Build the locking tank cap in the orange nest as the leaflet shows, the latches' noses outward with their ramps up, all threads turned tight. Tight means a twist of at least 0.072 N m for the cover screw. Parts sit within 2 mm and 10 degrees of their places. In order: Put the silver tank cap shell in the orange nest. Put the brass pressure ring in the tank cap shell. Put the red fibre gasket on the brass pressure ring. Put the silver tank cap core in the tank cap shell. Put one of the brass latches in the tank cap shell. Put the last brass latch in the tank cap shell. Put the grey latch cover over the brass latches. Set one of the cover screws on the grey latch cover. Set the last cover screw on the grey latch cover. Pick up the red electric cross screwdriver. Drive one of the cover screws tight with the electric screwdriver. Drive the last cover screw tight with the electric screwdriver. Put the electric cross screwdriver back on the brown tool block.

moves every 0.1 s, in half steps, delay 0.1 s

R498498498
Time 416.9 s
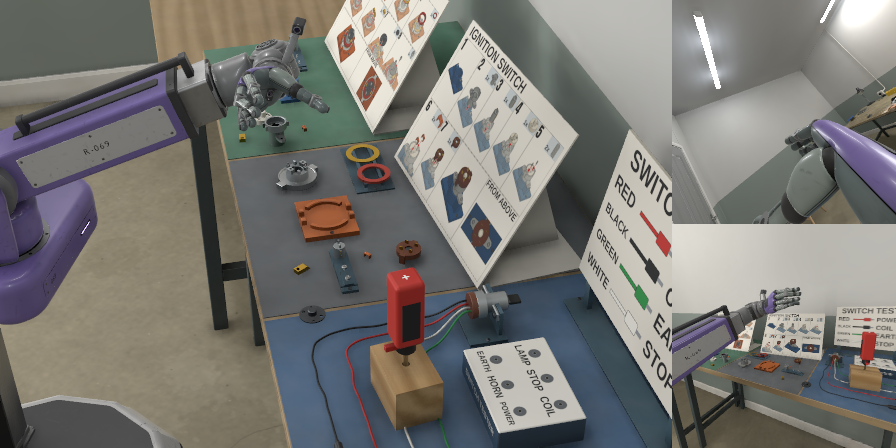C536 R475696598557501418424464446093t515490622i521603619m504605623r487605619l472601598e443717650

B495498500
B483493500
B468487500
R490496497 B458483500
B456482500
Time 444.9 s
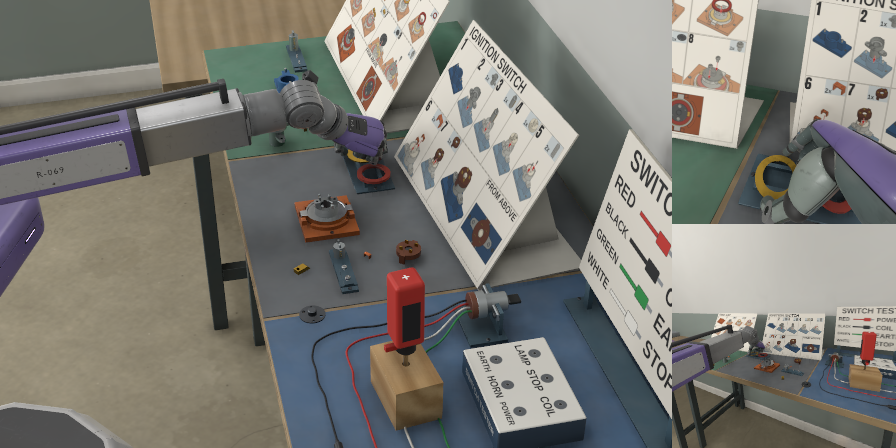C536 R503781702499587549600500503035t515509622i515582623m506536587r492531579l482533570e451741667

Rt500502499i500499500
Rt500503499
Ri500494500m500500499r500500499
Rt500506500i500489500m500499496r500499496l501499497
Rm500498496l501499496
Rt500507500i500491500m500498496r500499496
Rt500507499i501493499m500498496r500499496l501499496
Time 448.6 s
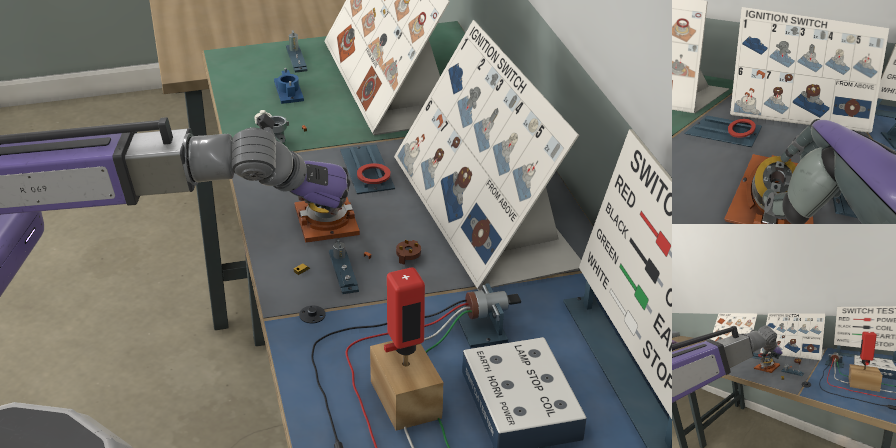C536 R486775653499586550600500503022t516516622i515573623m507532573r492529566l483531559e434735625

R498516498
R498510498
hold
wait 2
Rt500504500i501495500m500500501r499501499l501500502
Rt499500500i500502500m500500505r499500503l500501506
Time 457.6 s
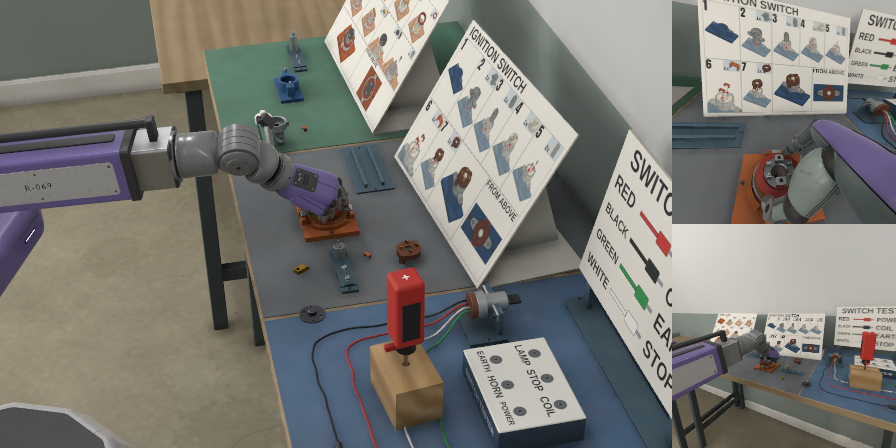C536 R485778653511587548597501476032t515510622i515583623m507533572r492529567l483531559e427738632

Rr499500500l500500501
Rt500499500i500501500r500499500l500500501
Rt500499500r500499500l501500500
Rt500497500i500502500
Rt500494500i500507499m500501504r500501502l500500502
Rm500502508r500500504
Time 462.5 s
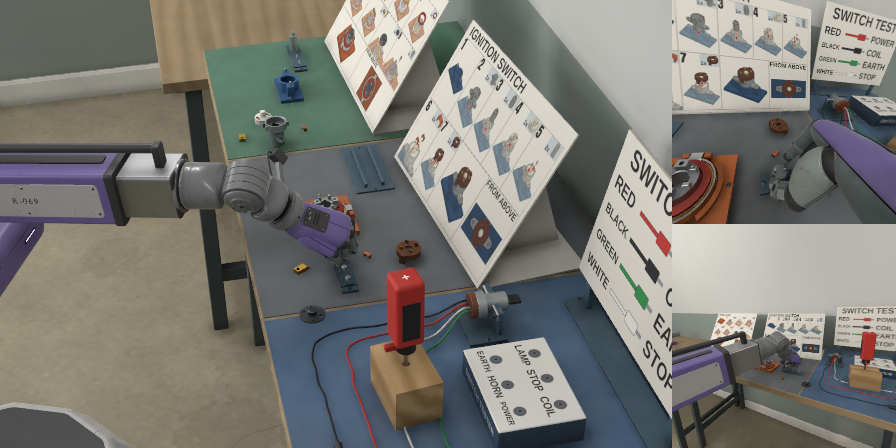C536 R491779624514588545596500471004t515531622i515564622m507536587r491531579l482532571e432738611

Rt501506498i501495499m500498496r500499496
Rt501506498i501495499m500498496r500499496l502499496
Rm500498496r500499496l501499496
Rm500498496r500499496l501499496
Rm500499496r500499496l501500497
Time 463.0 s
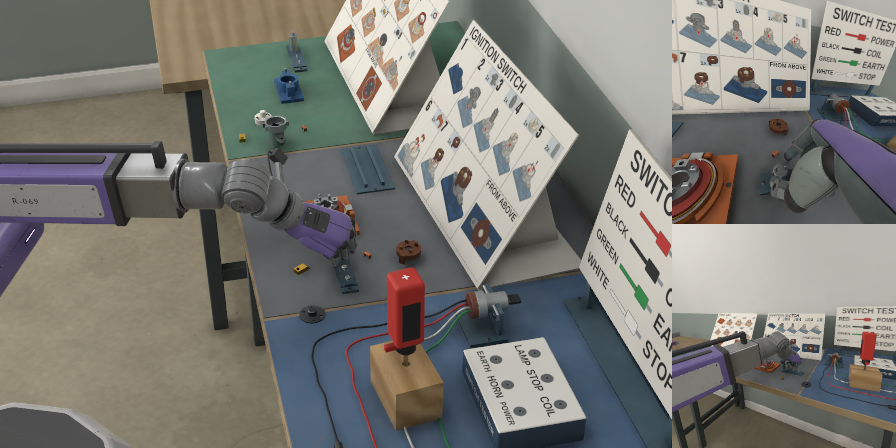C536 R491779624514588545596500471001t515533621i516564622m507533581r492530573l483530564e432738611

R500492498m500499496r500499496l501500497
R500484498m500499496r500499496
R497468506
R494454519500500498500m500500497r500500497l500501499
R488446545498502496500
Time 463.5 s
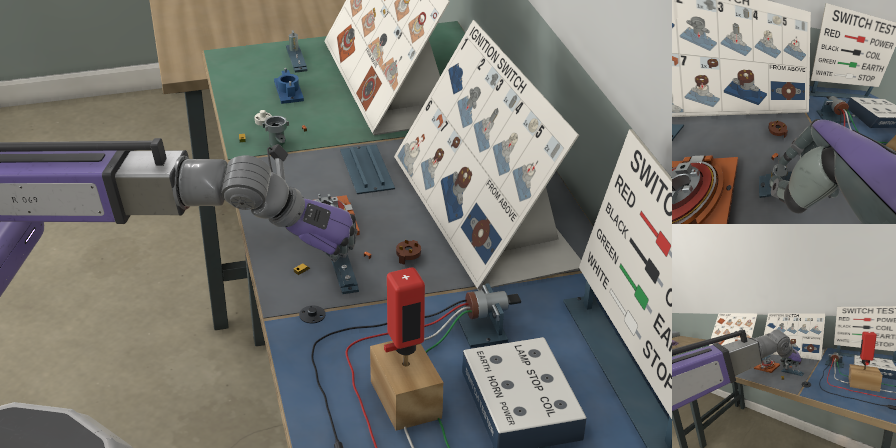C536 R491775625514588545596500470000t515533621i516564622m507532576r492529569l483530560e432734612

R481450570498502496500
R477462590499504494500m500501498r500500497
R476478594501504494500
R479490586501504494500
R484500569501502494500
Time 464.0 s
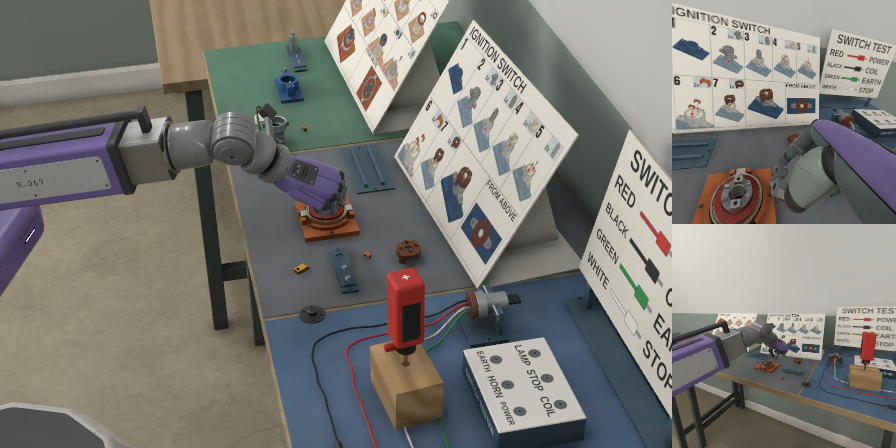C536 R487766644519588544595496468000t515533621i516564622m507533573r492529566l483531559e425729630

R488508549500502496500
R490514531
R494512515
hold
hold
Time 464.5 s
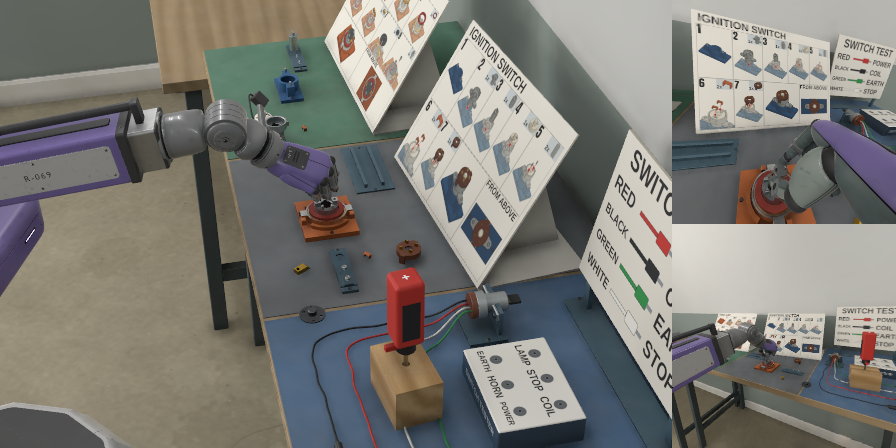C536 R484768653521588543594494466000t515533621i516564622m507533572r492529566l483531559e422732636

hold
R498502498498502498500
R498506498
R496508498498504498500
R496508498498504500500
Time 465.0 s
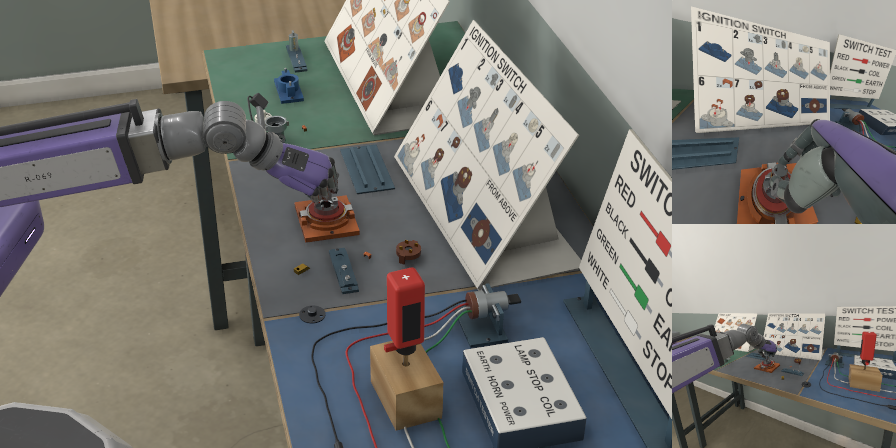C536 R484770653523588542593493465000t515533621i516564622m507533572r492529566l483531559e421733637

R498510498
R498512498
R498514498
R498512500
hold
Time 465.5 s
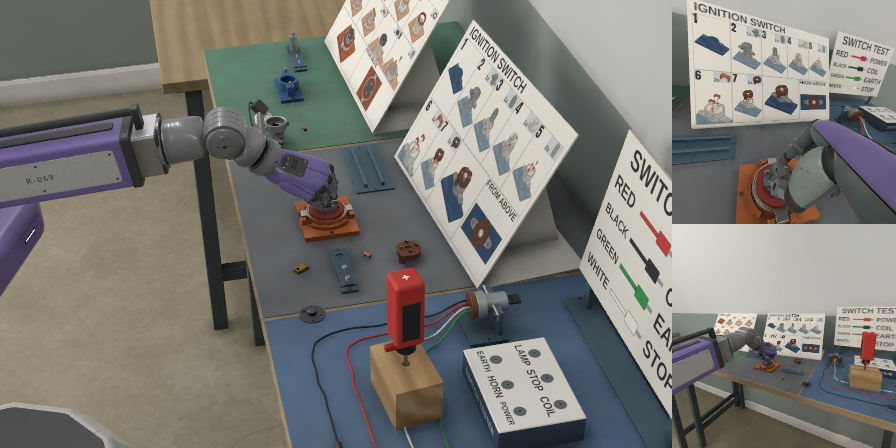C536 R484773653523588541593493464000t516533621i516564622m507533572r492529566l483531559e421736638

hold
R498500498
hold
hold
Rt500502500i500497500r500500499
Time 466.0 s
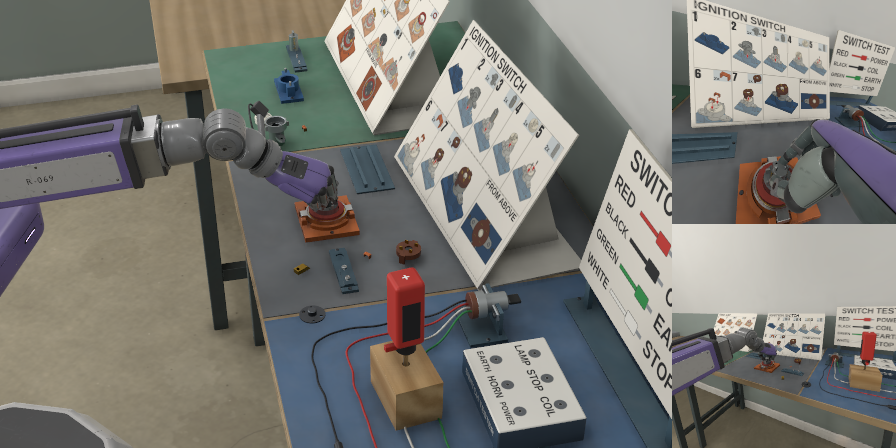C536 R484773653523588541593493464000t516534621i516564622m507533572r492529566l483531559e421736638

Rt499500500i500499500r500500501l501500500
Rt500499500i500501500r499500500l500500499
Rr500500499l499500500
Rt499498500i500501500r500500499l500500501
Rt499498500i500501500l500500501
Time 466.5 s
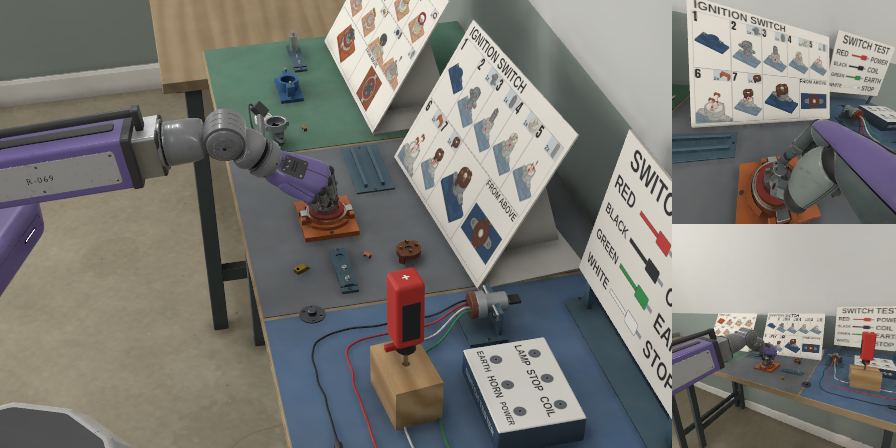C536 R484773653523588541593493464002t516533621i516566623m507533572r492529566l482531559e421736637

Rt499496500i500503499
Rt499495501i500502500
Ri500501500
Rt499497500i500499500
Rt500498500i500498500
hold
Rt500501500
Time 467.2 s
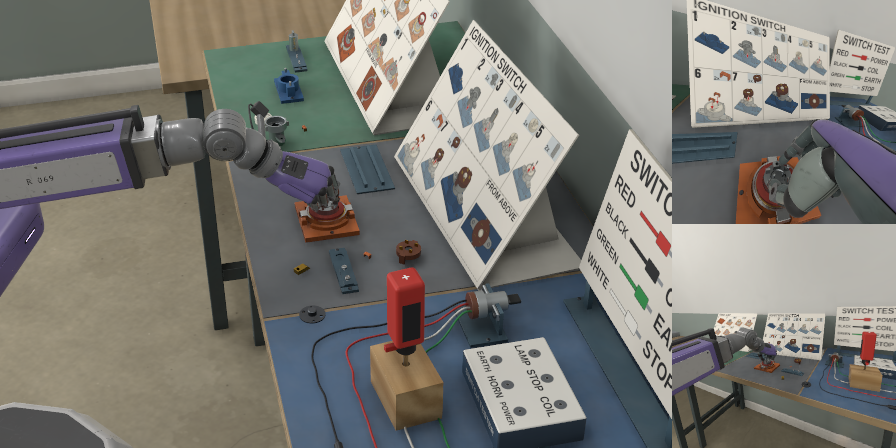C536 R484773653523588541593493464007t516528621i516567623m507533572r492529566l482531559e421736638

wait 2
Ri500501500
Rt499492502i499511500m500500502r500500501
Rt499478503i499524499m500501507r500500503l501500502
Rt500467501i500532496m500502510l501500505
Rt500469499i500526496m500501506r499502509l500501509
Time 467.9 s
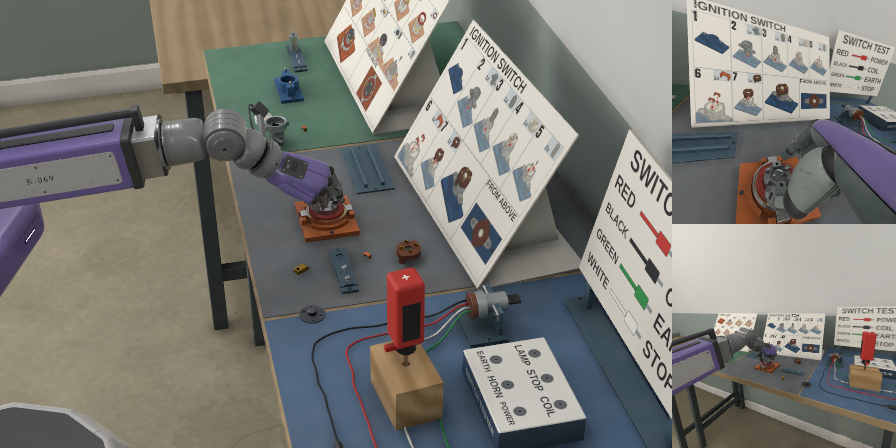C536 R484773653523588541593493464037t515509624i515589622m507534579r492529569l483531561e421736638

Rm499502508l500501506
hold
Rr500501503l500501502
Rm500501502l500501502
R498492498t500504500i500497501l500501504
R498478498t500507500i500494502
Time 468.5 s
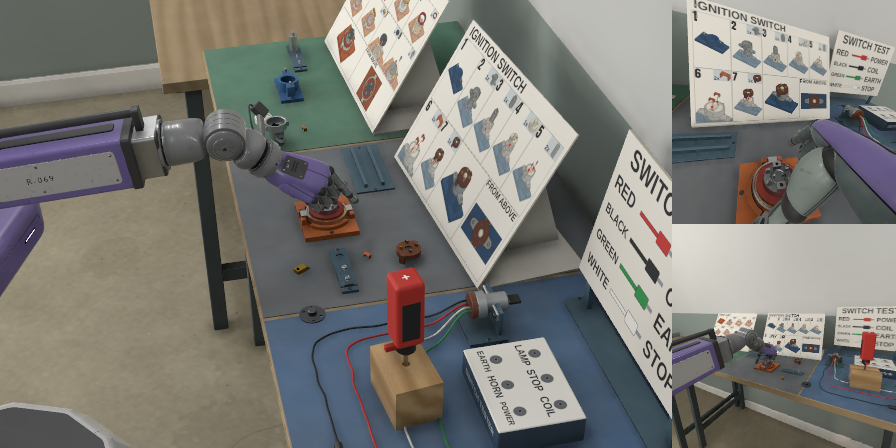C536 R484773653523588541593493464065t515490622i515603619m506536587r492531578l482532568e421736638

R498456500t500510500i500491503
R498432504t500511500i500490503
R493412509498498500500t500510497i500490497
R488398519496496502500t500511490i500490491
R482394528496494503500t500510487i500490485
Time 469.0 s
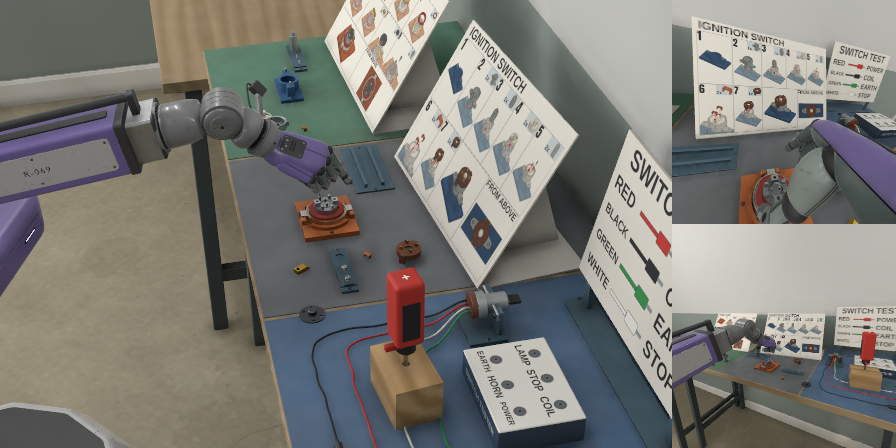C536 R484761654523588541593492464045t515503622i515591622m506536587r492531579l482532570e421726638

R477396540494492503500t500509488i501490486
R470402551491490505500t501509492i502490492
R464412562489488507500t502509494i502490497
R459422574487486506500t502510496i502490499
R454436583485484506500t501509498i500495500
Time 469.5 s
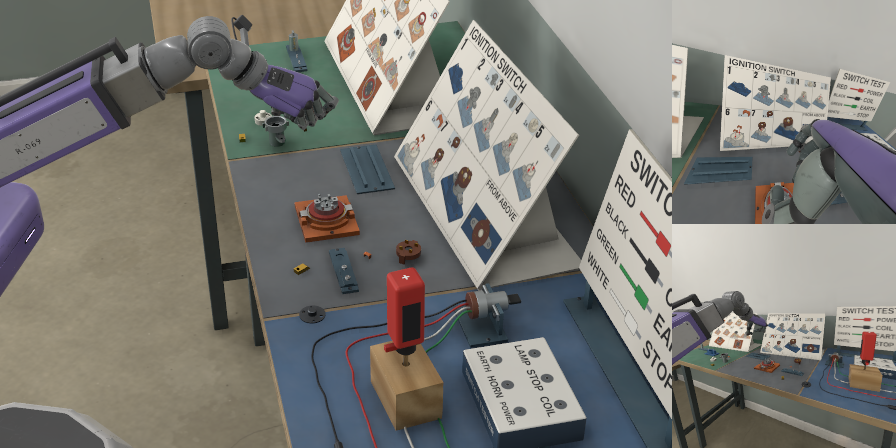C536 R478737664517592536596493471022t516519606i517575606m506536587r492531579l482532570e419704647

R449452590483482506500t500504499i500496500
R446468594483482508500t500503500i500498500
R444484596483482508500
R444500598483480506500t500499500
R444518596483480506500t500501499i500496498m500500499r500500498l500500499
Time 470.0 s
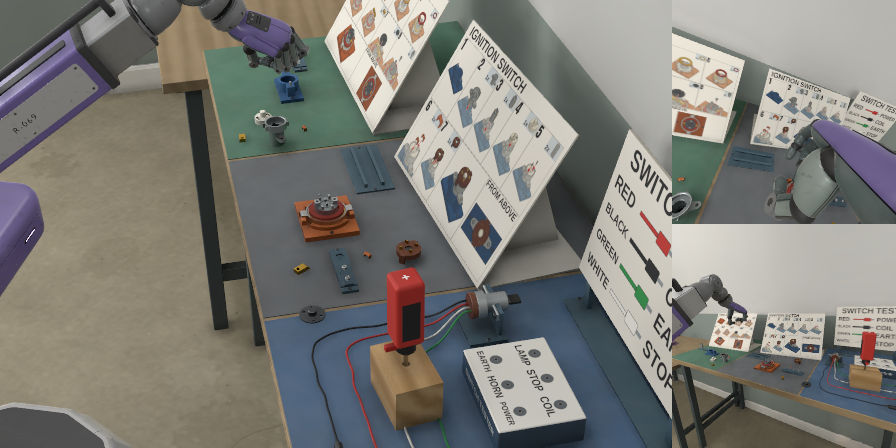C536 R463727688507597522599496487010t517527604i518568606m506536587r492531579l482532570e411692671

R446534594483482506500t500499500i500499500m500501500r500500499l500500501
R449548590485482504500t500501499i500498499m500500499
R454560583488484503500t501501500i500502500m500500501l500500501
R457572573488486503500t500501500i500501500
R462582566488488503500
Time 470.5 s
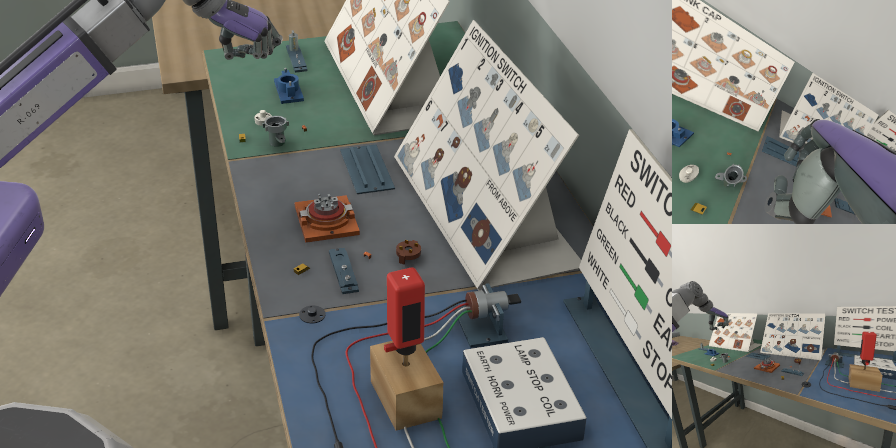C536 R452736708502599510600498501009t517528603i518566605m506536586r492531578l482532570e404698687

R467592554490488503500
R472598545494490501500
R478602536496492502500
R482606528496494500500
R490602519496496500500
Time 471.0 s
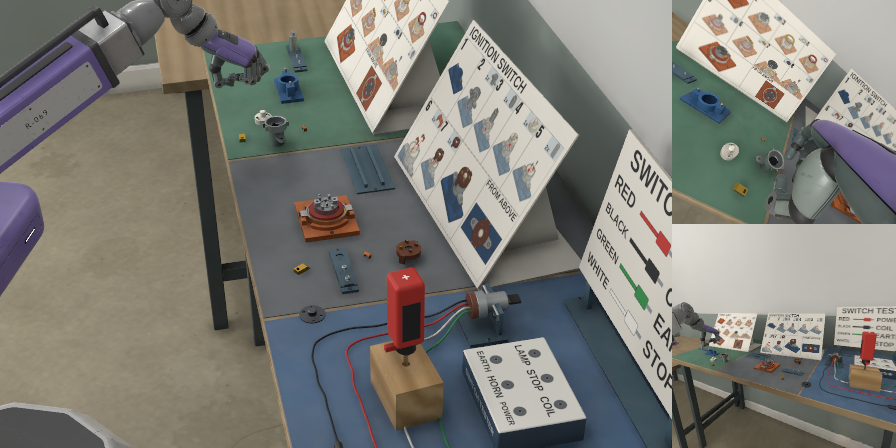C536 R444762722500600501599500510009t517528604i518567605m506536587r492531578l482532570e398721700

R493592511
R495574505500498500500
R496556502
R498534500
hold
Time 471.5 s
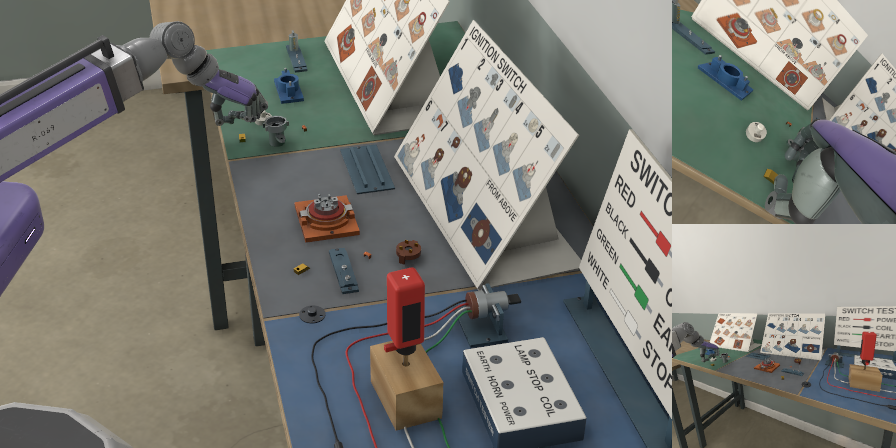C536 R442781725501600500599500512009t517528604i518567605m506536587r492531578l482532570e396735701

R500502498
hold
hold
R500508498
R500518498502500502500
R500524498
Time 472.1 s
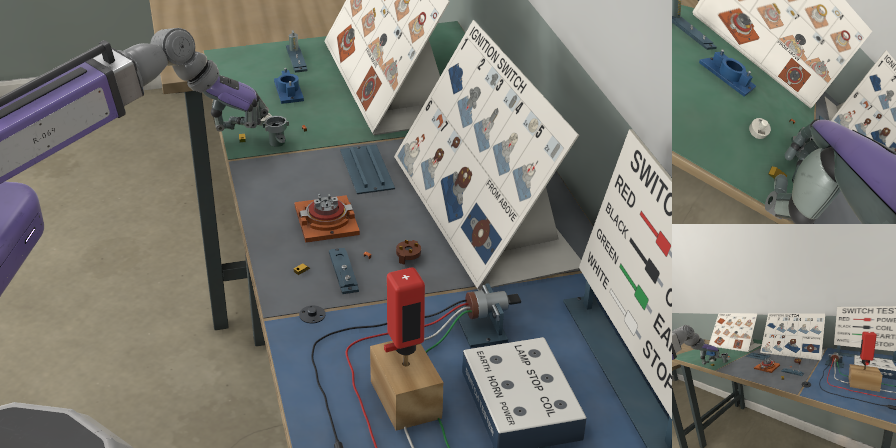C536 R442783725501600500599499512009t517528604i518567605m506536587r492531578l482532570e397736701

R500522498
hold
hold
hold
Rt500503500i500497500
Rt500505500i500496500
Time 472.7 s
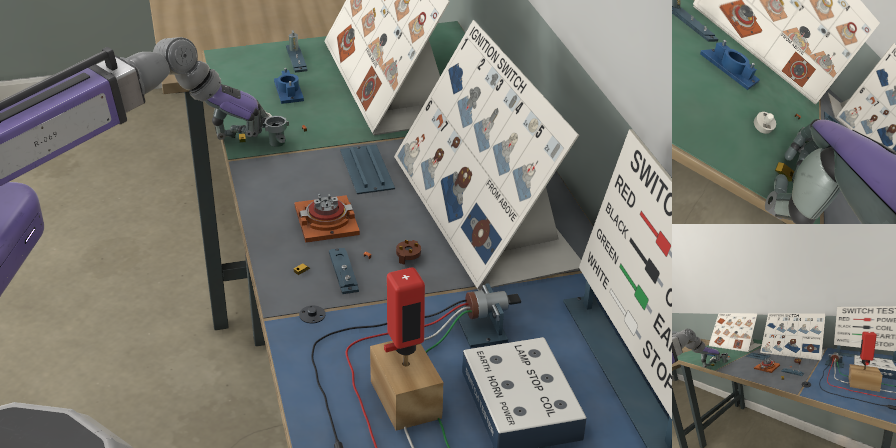C536 R442787725500600501599500512008t517528604i518567605m506536587r492531578l482532570e397739701

Ri500495499
Ri501495499
Rt500502500i501495499
Ri501496499
Rt500502500i500496499
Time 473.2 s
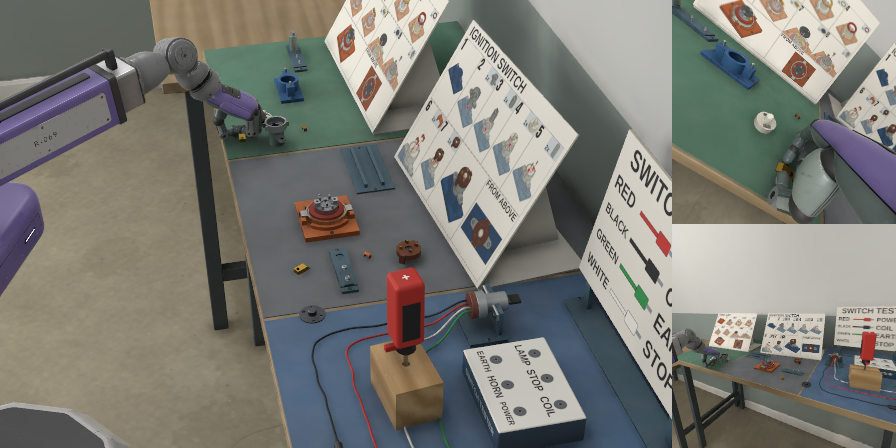C536 R442787725500600501599500512000t517534604i519559604m506536587r492531578l482532570e397739701

Rt500503500i500496499
Rt500504500i500496499
Rt500500499i500499500
Rt500502498i500498499m500499498r500499498l501500499
Rt501503497i501497498m500498496r500499496l501499496
Rt501504498i501496498m500498496l502499496
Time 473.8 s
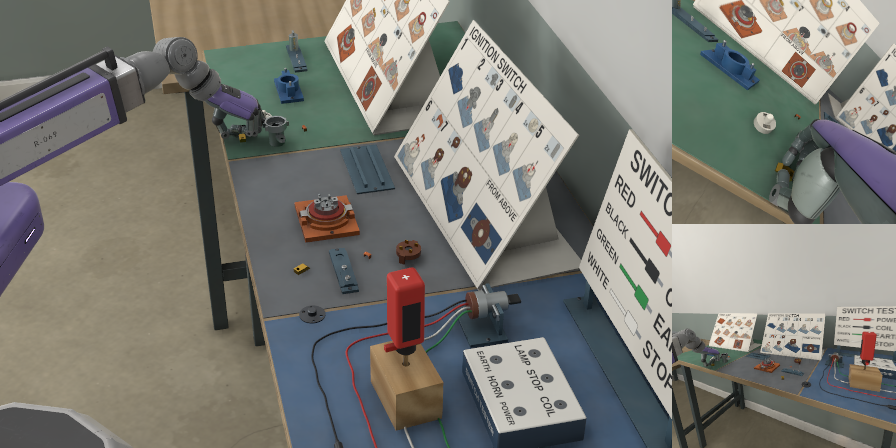C536 R442787725500600501599500512000t517535604i519557603m506536586r492531578l482532570e397739701

Rm500498496r500499496l501499496
Rm500498496r500499496l501499496
Rm500498496r500499496l501499496
Rm500499496r500499496l501500496
Rm501499496r500499496
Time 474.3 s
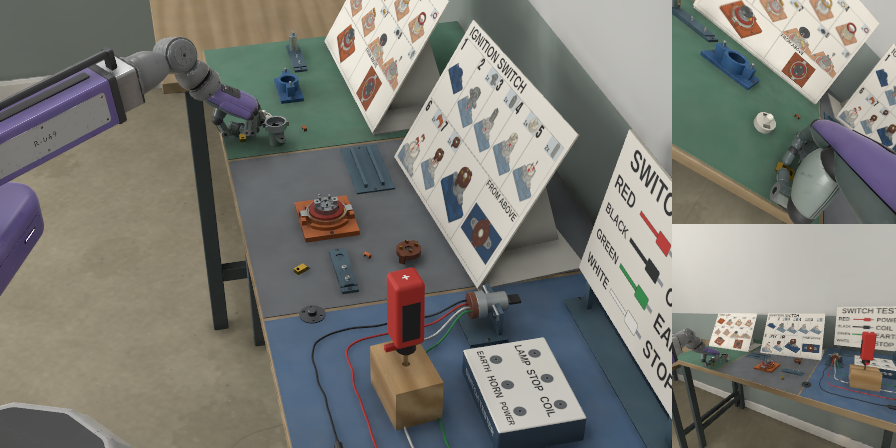C536 R442787725500600501599500512000t518537604i520557604m506532579r492529571l483530562e397739701

R500490498
R502476496m500500497r500499496l500500498
R508452487
R516434472m500500497r500500497
R531430447504498500500
